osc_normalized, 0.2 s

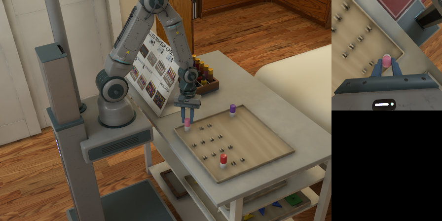R 351 -72 61, -11 -12 -99, -76 65 0, 25. Camera -311 -1345 1161, 33 74 -59, 90 -44 -5

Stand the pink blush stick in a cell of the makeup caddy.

[0.046, 0.015, 0.135, 0.000, 0.000, 0.000, 0.72]
